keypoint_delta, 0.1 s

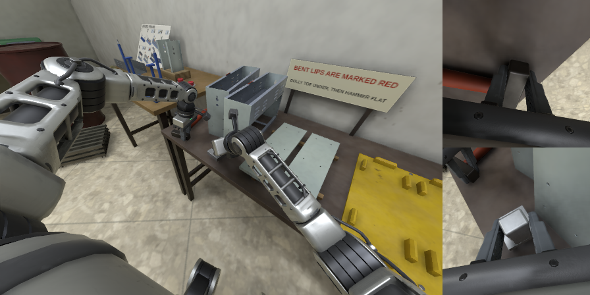R -2 360 417, -31 64 70, 91 0 41, 35. L -162 409 532, -19 98 8, -39 0 -92, 26. Base. Camera 424, 0 67 74, 100 0 0

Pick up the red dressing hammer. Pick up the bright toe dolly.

R483498489527500516513500498 L500500500509500522491500477 B500500500
